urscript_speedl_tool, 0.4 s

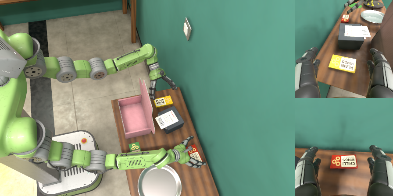R 312 1220 351, 78 55 29, 34 0 -94, 126, tips 18 -74 147, 18 74 147, -18 74 147, -18 -74 147. L 157 1218 702, 37 60 -71, -88 0 -47, 126, tips 18 74 147, 18 -74 146, -18 -74 147, -18 74 147. Base. Camera 2104, 4 88 48, 100 -5 0

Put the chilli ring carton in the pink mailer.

speedl(in_tool([-0.044, 0.000, 0.029, 0.00, 0.00, 0.00]), a=5) # right
rq_move(0) # right
set_thumb([0.000, 0.000, 0.000]) # right
set_index([0.000, 0.000, 0.000]) # right
set_middle([0.000, 0.000, 0.000]) # right
set_ring([0.000, 0.000, 0.000]) # right
speedl(in_tool([-0.041, 0.001, 0.032, 0.00, 0.00, 0.00]), a=5) # left
rq_move(0) # left
set_thumb([0.000, 0.000, 0.000]) # left
set_index([0.000, 0.000, 0.000]) # left
set_middle([0.000, 0.000, 0.000]) # left
set_ring([0.000, 0.000, 0.000]) # left
set_base([0.000, 0.000, 0.000])
